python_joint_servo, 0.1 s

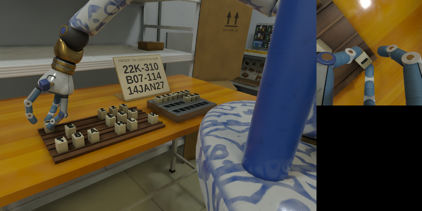R joints -50 62 22 73 4 37 -8, 264 592 47, -23 34 -91, 47 86 20, 33, tips 0 -24 147, 22 12 146, -21 12 147. Torso joints 518. Base. Camera -266 293 315, 93 -3 -37, -2 -100 5
arm.servo_j([-0.872, 1.074, 0.384, 1.279, 0.074, 0.641, -0.131])
arm.gripper.move(0.033)
arm.move_thumb(0.000, -0.024, 0.147)
arm.move_index(0.022, 0.012, 0.146)
arm.move_middle(-0.021, 0.012, 0.147)
torso.move(0.518)
base.move(0.000, 0.000, 0.000)

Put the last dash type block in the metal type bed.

arm.servo_j([-0.871, 1.064, 0.384, 1.282, 0.075, 0.645, -0.128])
arm.gripper.move(0.028)
arm.move_thumb(0.000, -0.021, 0.145)
arm.move_index(0.019, 0.010, 0.145)
arm.move_middle(-0.017, 0.009, 0.145)
